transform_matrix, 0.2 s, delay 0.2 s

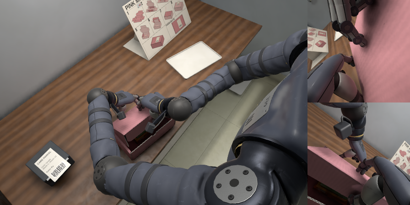R 444 28 910, 17 -2 -99, 97 -15 17, 60, tips 15 8 124, 23 83 125, 7 83 125, -10 40 66, -21 39 59. L 553 33 825, 0 0 -100, 10 100 0, 96, tips 15 13 123, 24 -105 124, 6 -106 126, -10 -41 66, -21 -39 60. Base. Camera 136 355 1648, 36 -43 -83, -78 -63 -2
right matrix: 0.147 0.974 0.171 0.444 0.989 -0.146 -0.021 0.028 0.004 0.172 -0.985 0.910; gripper: 0.060; thumb: 0.015 0.008 0.124; index: 0.023 0.083 0.125; middle: 0.007 0.083 0.125; ring: -0.010 0.040 0.066; little: -0.021 0.039 0.059
left matrix: -0.995 0.096 0.000 0.553 0.096 0.995 -0.002 0.033 0.000 -0.002 -1.000 0.825; gripper: 0.096; thumb: 0.015 0.013 0.123; index: 0.024 -0.105 0.124; middle: 0.006 -0.106 0.126; ring: -0.010 -0.041 0.066; little: -0.021 -0.039 0.060
base: 0.000 0.000 0.000

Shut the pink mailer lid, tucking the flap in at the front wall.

right matrix: 0.152 0.937 0.316 0.435 0.988 -0.144 -0.048 0.029 0.001 0.320 -0.948 0.893; gripper: 0.044; thumb: 0.016 0.015 0.124; middle: 0.007 0.084 0.125; ring: -0.010 0.041 0.066; little: -0.021 0.039 0.060
left matrix: -0.995 0.096 0.001 0.553 0.096 0.995 -0.001 0.033 -0.001 -0.001 -1.000 0.825; thumb: 0.017 0.012 0.123; index: 0.023 -0.098 0.126
